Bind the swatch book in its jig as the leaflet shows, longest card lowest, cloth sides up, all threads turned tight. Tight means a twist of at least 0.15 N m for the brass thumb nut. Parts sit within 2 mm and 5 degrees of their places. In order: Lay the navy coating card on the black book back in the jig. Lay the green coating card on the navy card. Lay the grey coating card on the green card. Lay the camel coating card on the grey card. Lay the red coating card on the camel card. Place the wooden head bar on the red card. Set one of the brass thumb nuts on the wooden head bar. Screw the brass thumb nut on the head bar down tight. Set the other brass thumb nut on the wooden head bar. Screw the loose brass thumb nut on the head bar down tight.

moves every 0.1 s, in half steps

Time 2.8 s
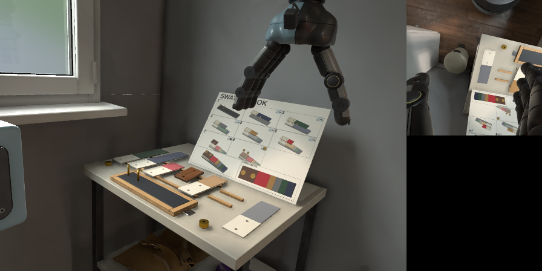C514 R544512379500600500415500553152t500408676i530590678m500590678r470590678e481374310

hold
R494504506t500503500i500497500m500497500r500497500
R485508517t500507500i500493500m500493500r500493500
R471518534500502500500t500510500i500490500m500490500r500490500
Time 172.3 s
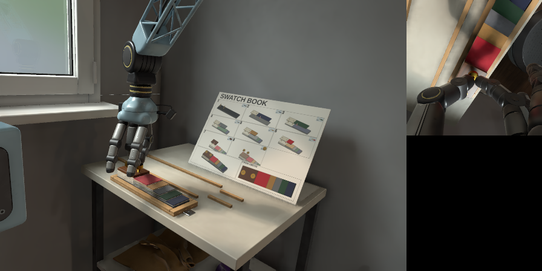C514 R461566440501600500474500404000t500488676i530599675m500511678r470595676e510426364

hold
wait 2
R500498500501500503500
hold
R497498501
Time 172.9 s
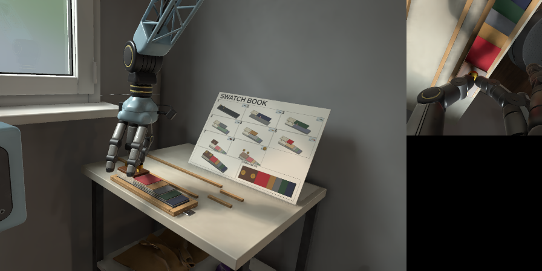C514 R461566440500600500474500403000t500488676i530599675m500511678r470595676e510426363

R497502501
R497504501
R501508498
R500508500
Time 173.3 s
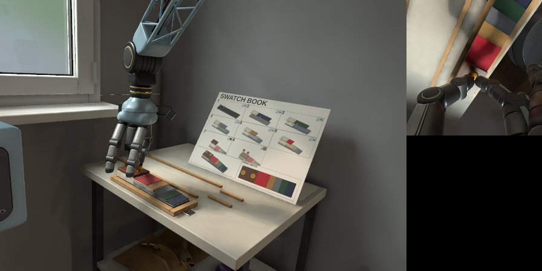C514 R460566440499600500474500404000t500488676i530599675m500511678r470595676e510426364

R500506500
hold
R500500500
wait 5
R498500499500536500500t500521489i500499500m500469482
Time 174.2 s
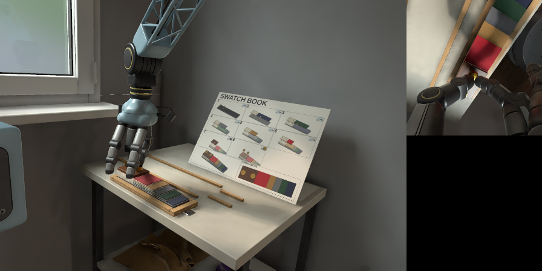C514 R460567440499600500473500404000t500488676i530599675m500511678r470595676e510427364

R497500501501574498500t500522488m500467480
R497500501501594498500t500523488i500499500m500466480
R497500501500596500500i500498501e463470511
R499500502500596500500i500497501
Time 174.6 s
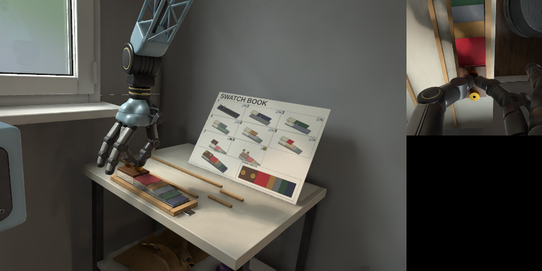C514 R460567440500600501426500433000t500488676i530597675m500511678r470595676e503420366

R499500502500598500500
R499500502500600500500
R499500502500600500500e458474513
R499500502499600502500
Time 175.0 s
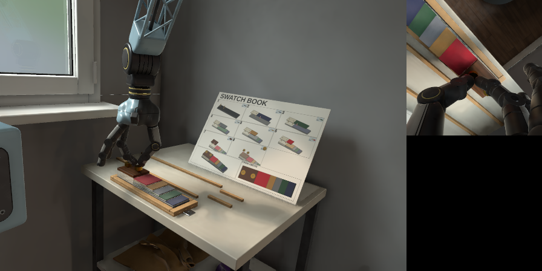C514 R460567441500600501400500504000t500488676i530594676m500510678r470595676e494414368

R501500503500600500500
R501500503500602500500
R501500503500602500500
R502500501500604500500
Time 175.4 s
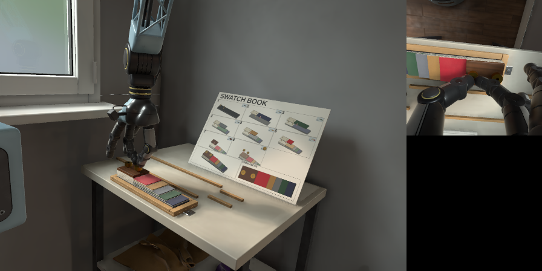C514 R460567441500600500427500568000t500488676i530594676m500511678r470595676e485409371

R502500501500606500500
R502500501500610500500e450482515
R500500500500612500500
R501502498500612500500
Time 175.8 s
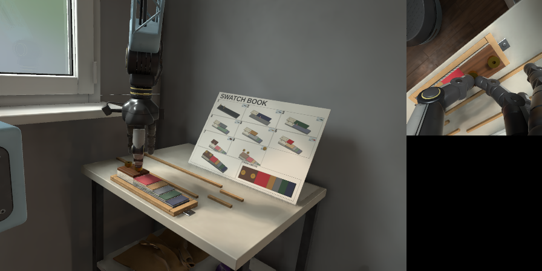C514 R461567441500600500486500599000t500488676i530594676m500510678r470595676e474405374

R501502498500614500500
R501502498500618500500
R501502498500620500500
R499502497500620500500
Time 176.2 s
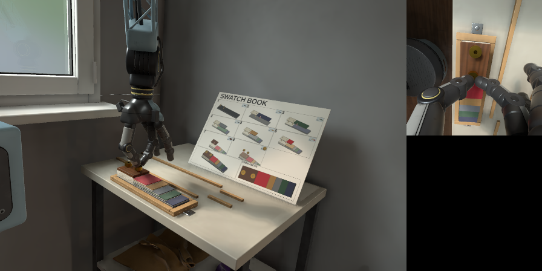C514 R461567441500600500570500571000t500488676i530594676m500511678r470595676e462402376

R499502497498620499500e441492514
R499502497498624499500
R498502496498626499500
R498502496500626500500
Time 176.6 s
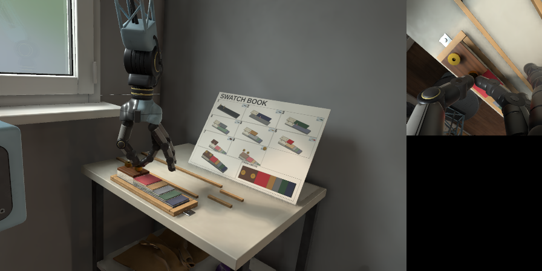C514 R461567441500600500600500493000t500488676i530594676m500511678r470595676e450401379

R498502496500624500500
R498502496500624500500
R497502498498624499500e436506514
R495502497498622499500
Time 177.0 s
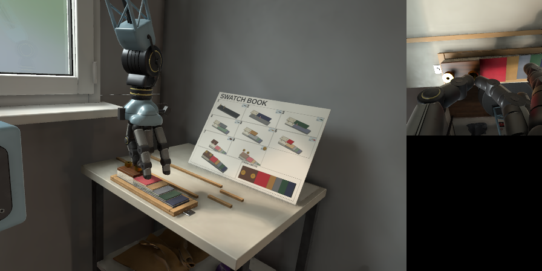C514 R461567440500600501559501419000t500488676i530594676m500511678r470595676e437401381

R497502498498620499500
R497502498500616500500
R496502500500598500500
R498502499500556500500
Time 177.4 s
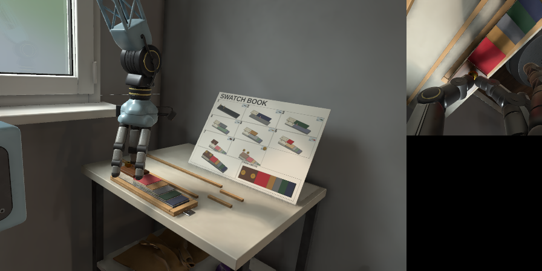C514 R460567440500600501489501401000t500488676i530594676m500510678r470595676e425403383

R498502499
hold
hold
R500502500t500522489i500502499m500468482r500501500
R501502503500492500500t500512493i500512494m500480489r500511495
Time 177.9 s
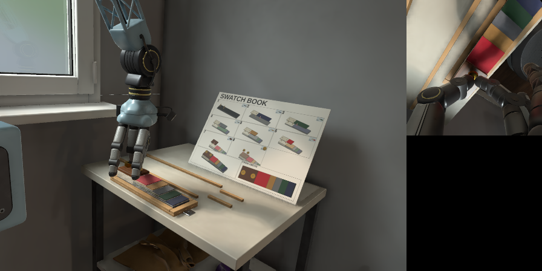C514 R460567440500600501486501401000t500488676i530594676m500510678r470595676e424403384

R501502503500454500500t500500498i500520488m500497497r500517491
R501502503500410500500t500493500i500526483m500506500r500520487
R501502503500382500500t500492501m500507501r500516489e567488488
R502500501500378500500t500492501i500513490m500507501r500514489
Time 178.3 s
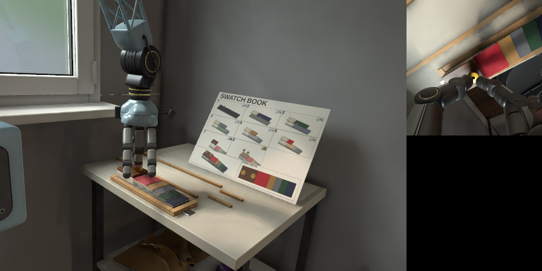C514 R460567440501600500536500407007t500484675i530619661m500514677r470615665e431402383

R502498501499376502500t500496501m500503501
R502498501499376502500t500499500r500505495
R502498501502374501500
R502500501502376501500
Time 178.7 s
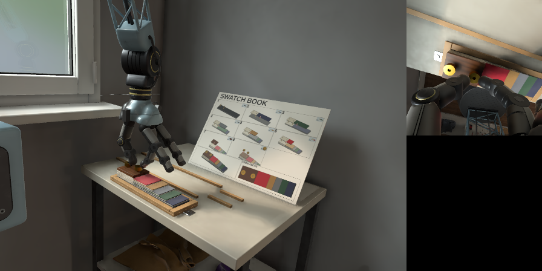C514 R460567441500600500594500467014t500480676i530624657m500518678r470624657e443401380

R500500500500376500500
R500500500499376502500e571504486
R500500500499376502500
R502498501502380501500
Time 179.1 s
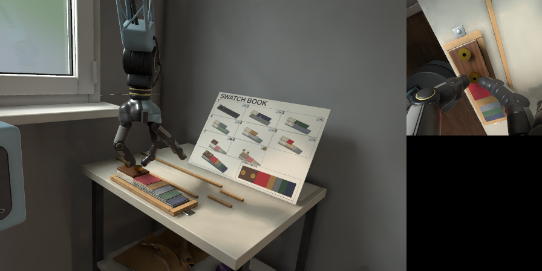C514 R461567441500600500586500551014t500481676i530624657m500517678r470624657e456401378

R499500502500380500500
R497500501500380500500
R500500500499382502500e570516483
R501500498499386502500
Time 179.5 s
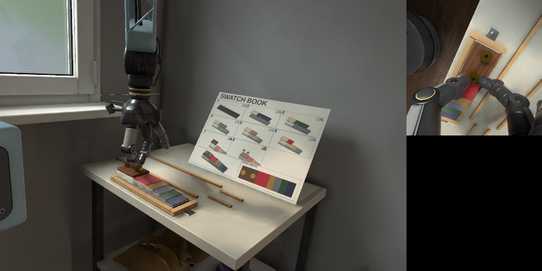C514 R460567441500600500519500598014t500481676i530624657m500517678r470624657e468403375

R501500498500388500500
R500500500500390500500
R498500499500392500500
R500500500499394502500e565526484
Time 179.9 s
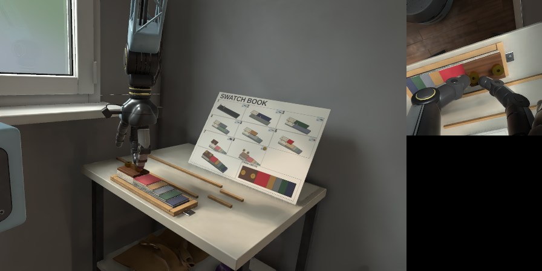C514 R460567441501600500445500583014t500481676i530624657m500517678r470624657e479407372

R500500500499394502500
R502500501502396501500
R500500500502398501500
R498500499500400500500
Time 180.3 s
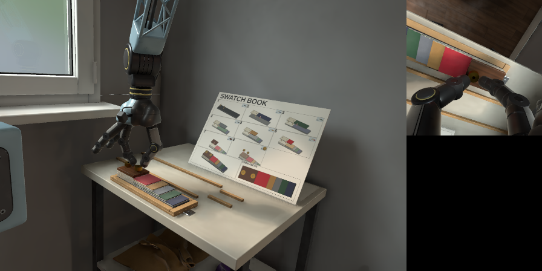C514 R460567441500600501403500525014t500481676i530624657m500517678r470624657e491412369

R501500498500402500500e551534488
R501500498500402500500
R501500498500402500500
R500500500500402500500
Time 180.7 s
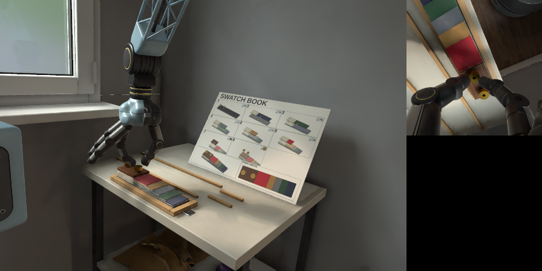C514 R461567441500600500406500465014t500481676i530624657m500517678r470624657e500418367

R500502500500404500500e541534489
R501500498500406500500
R500500500502406501500
R500500500502422501500
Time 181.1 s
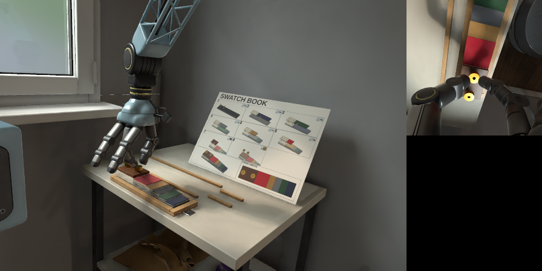C514 R461567441500600500448500414014t500481676i530624657m500517678r470624657e508425365

R500500500500458500500
hold
hold
hold
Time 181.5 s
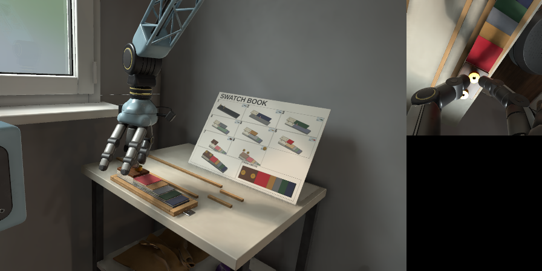C514 R460567441500600500473500404014t500481676i530624657m500517678r470624657e510426364

R501502498t500501500m500498500
Rt500505500m500494500
R500502500
Rt500505500m500494500
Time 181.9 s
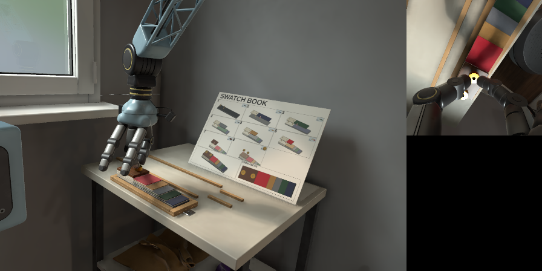C514 R461567441500600500473500404007t500483676i530624657m500513679r470624657e510426364

R500500500500502500500t500505500m500494499
R500500500500508500500t500505500m500494499e503502499
R500502500500538500500t500505500m500498499e492492502
R499502502500570500500t500501499m500494497r500500501
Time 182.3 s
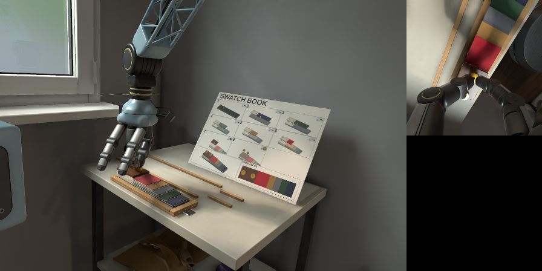C514 R461567440500600500464500407000t500489676i530624657m500512679r470624657e509426364

R498502503500590500500t500508496i500496504m500483492r500498502
R498500503500596500500t500515492i500493506m500470485r500494505e463470511
R501500503500598500500t500521489m500463479r500493506
R501500503500600500500i500492506r500492506
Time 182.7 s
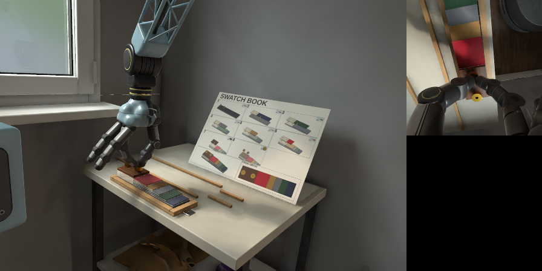C514 R460567440500600500415500447000t500488676i530619662m500511679r470620661e502420366

R499500502500602500500t500521488i500492506r500492506e455468513
R499500502501602498500i500492506r500492506
R500500500500600500500i500492505r500492505
R500502500500600500500i500492505r500492505e455474513
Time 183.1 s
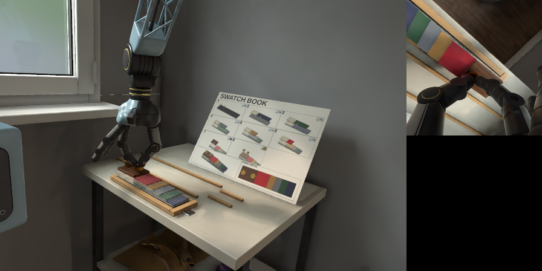C514 R460567441500600500401500515000t500488676i530610668m500511678r470611667e492413369

R502502501500602500500i500492505r500492505
R503502499500604500500i500492505r500492505
R501502498498604499500i500492505r500492505
R501502498498606499500i500494503r500492504
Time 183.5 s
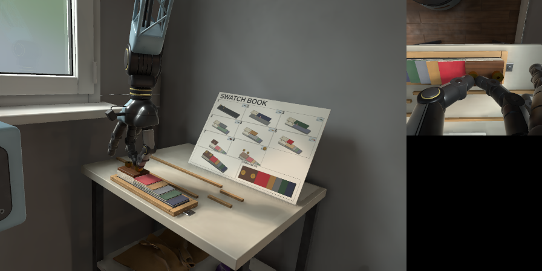C514 R460567441500600501435499576000t500488675i530601674m500511678r470602673e483408372

R501502498498608499500
R501502498500612500500e445482514
R499502497500614500500i500498501r500497501
R499502497498616499500
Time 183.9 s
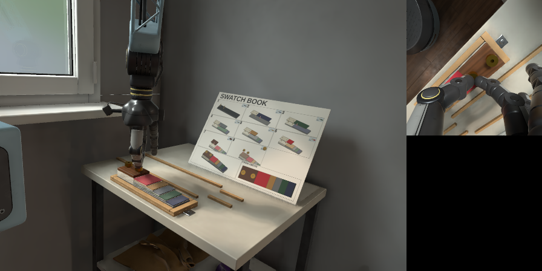C514 R461567441500600501497499600000t500488675i530597675m500511678r470596676e472404374

R499502497498618499500
R499502497498620499500
R498502496500620500500e444492513
R498502496500620500500
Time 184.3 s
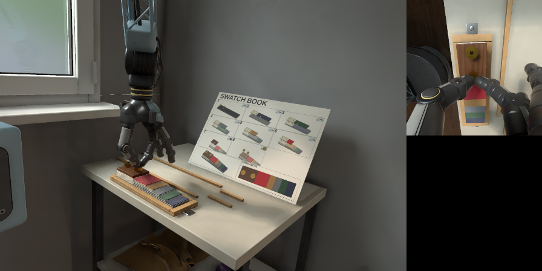C514 R461567441500600501579500562000t500488675i530596676m500511678r470594676e459402377

R497502498500622500500
R497502498497624501500
R496502500497626501500
R497502498499626502500
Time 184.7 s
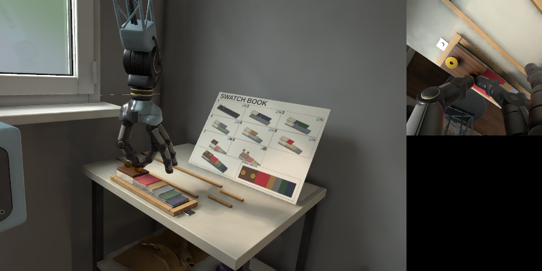C514 R461567441500600500598500480000t500488676i530596676m500511678r470594676e447401380

R496502500500626500500
R496502500500624500500e438506515
R495502501498622499500
R495504501500620500500
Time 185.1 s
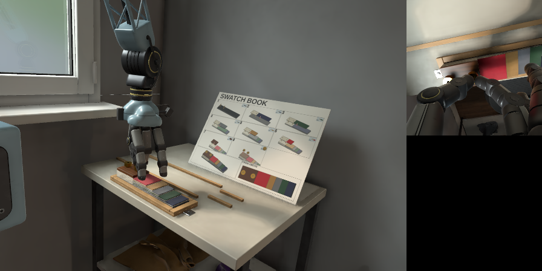C514 R461567440500600500548500412000t500488675i530596676m500511678r470594676e434402382

R496504502500618500500
R496502502500594500500
R498502503500550500500
hold
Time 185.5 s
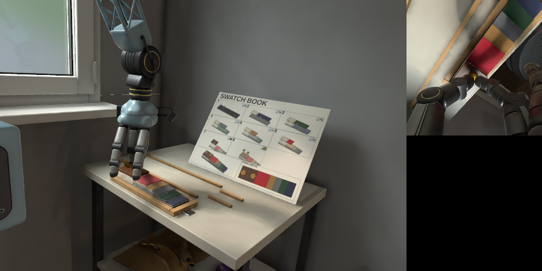C514 R460567440500600500486500401000t500488675i530596676m500511678r470594676e424404384

hold
Rt500521489m500465479r500501500
R499500502500490500500t500515492i500507496m500474485r500508496
R499500502500452500500t500503498i500520488m500491495r500517491e532492493
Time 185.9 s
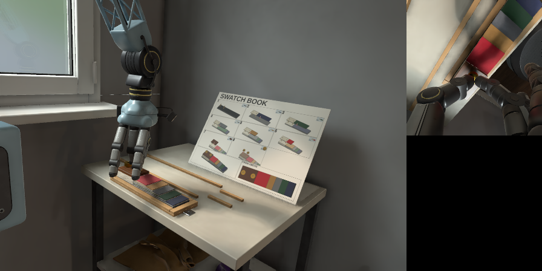C514 R460567440500600500487500401000t500488675i530597676m500511678r470596676e424404384

R499500502502408501500t500494500i500520488m500505499r500522487
R499500502502382501500t500492501i500516489m500507500r500521486
R501500503502378501500t500491501i500514489m500508500r500515488
R499500502500376500500t500495501m500505501r500509492
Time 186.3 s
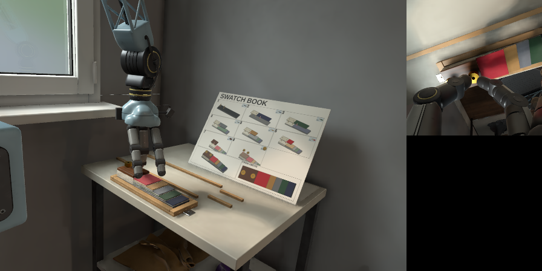C514 R460568440500600500555500416011t500482676i530618663m500516678r470620661e435402382

R502498501500376500500t500499500m500501500r500505496
R502498501499374502500
R500500500499374502500
R500502500501374503500e574502485
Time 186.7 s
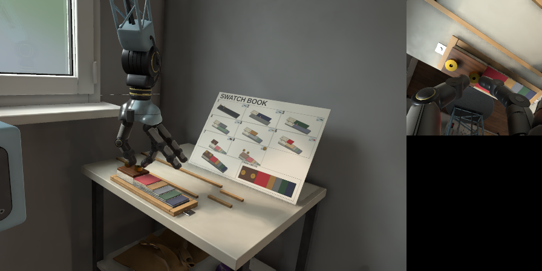C514 R461567441501600500599499489014t500481676i530625657m500517678r470625656e447401380

R500500500502376501500
R502498501502378501500
R500500500500380500500e566508485
R500500500500380500500
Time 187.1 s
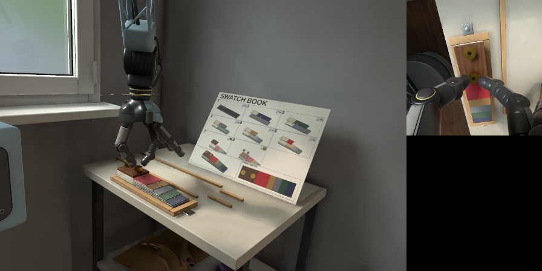C514 R460567441500600501573499568014t500481676i530625657m500517678r470625657e460402377

R500500500499382502500
R500500500499384502500
R500500500500384500500
R500500500500386500500
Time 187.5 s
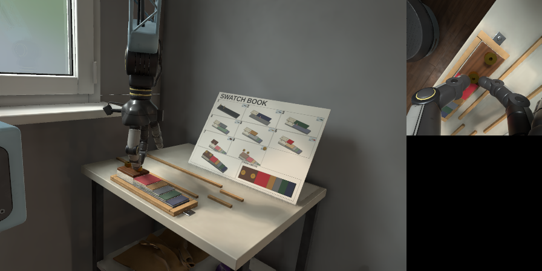C514 R461568441500600500499500600013t500481676i530625657m500517678r470625657e472405374

R498498499500390500500
R500500500500392500500e565526484
R500502500500394500500
R500500500499394502500
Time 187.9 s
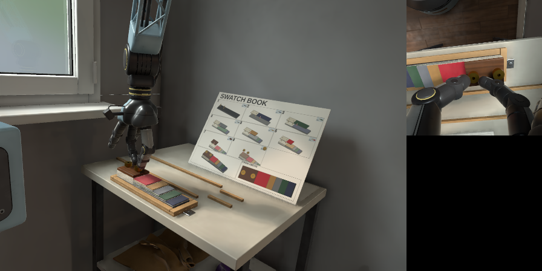C514 R460567441501600500430500571013t500481676i530625657m500517678r470625657e484409371

R498500499499396502500
R500500500502400501500
R501502498502400501500
R501500498500400500500
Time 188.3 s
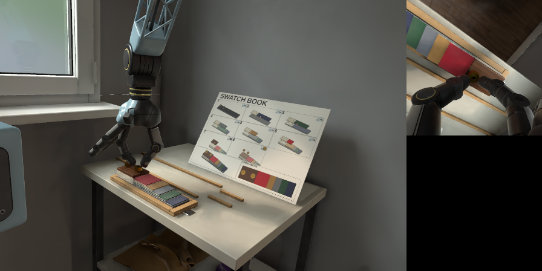C514 R460567441500600501400500508013t500481676i530625657m500517678r470625657e494414369

R501500498500400500500e548534489
R500500500500402500500
R500500500500404500500
R500500500500404500500e539534488
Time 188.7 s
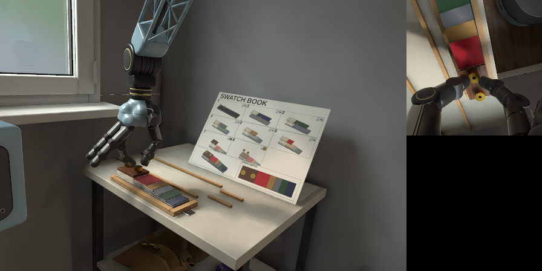C514 R460567441500600500418500442013t500481676i530625657m500517678r470625657e503421367

R501500498500404500500
R503500499502406501500
R500500500502424501500
R500500500501458498500
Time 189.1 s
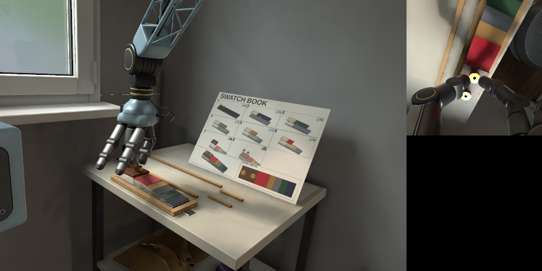C514 R461567441500600500468500405013t500481676i530625657m500517678r470625657e510427364

hold
R499500502500500500500
hold
hold
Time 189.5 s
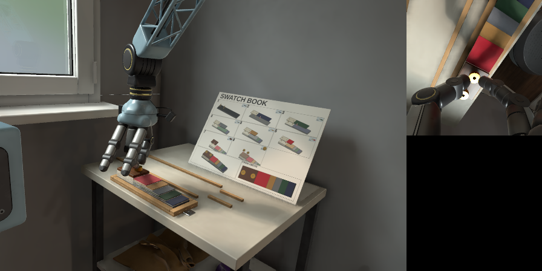C514 R461568441500600500474500404013t500481676i530625657m500517678r470625657e510427364

Rt500501500m500499500
R499500497t500505500m500495500
R501500498500502500500
Rt500505500m500495500
